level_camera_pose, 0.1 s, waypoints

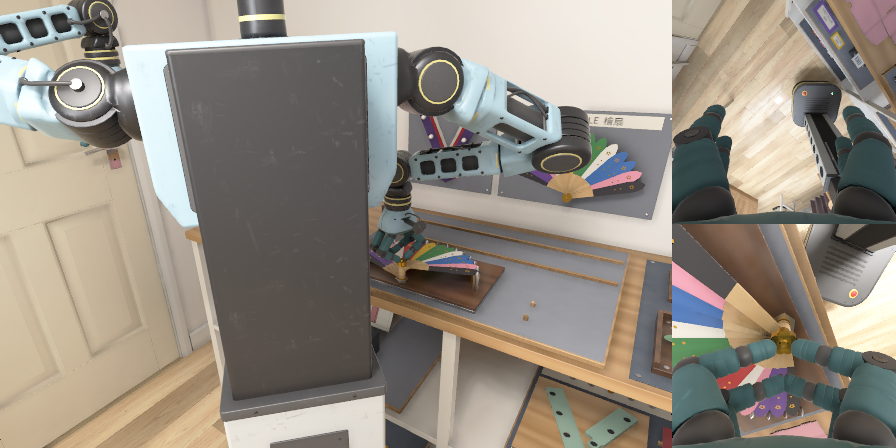R 118 474 870, 0 100 -1, -88 -1 -47, 11, tips 19 -14 109, 19 14 109, -19 5 107, -19 -5 107. L -449 156 874, 0 100 0, 99 0 16, 112, tips 19 66 131, 19 -66 131, -19 -66 131, -19 66 131. Base. Camera 1322, -2 40 92, 100 5 0
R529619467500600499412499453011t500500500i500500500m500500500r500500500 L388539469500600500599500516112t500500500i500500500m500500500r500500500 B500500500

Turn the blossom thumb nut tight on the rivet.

R533619468500600500405500532000t500512491i500482486m500487488r500514488 L388539468 B500500499
